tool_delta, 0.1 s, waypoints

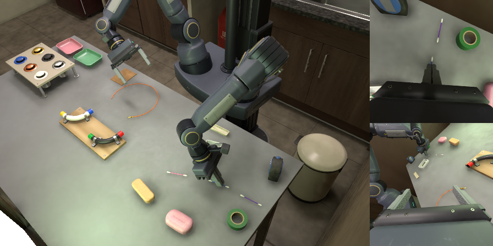R -244 736 937, 54 50 -68, -84 43 -35, 110. L 54 885 517, 40 88 -25, -42 -7 -90, 1. Camera 901, -5 75 66, 100 7 0

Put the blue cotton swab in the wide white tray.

R500500500500500500500 L512502477493499514499
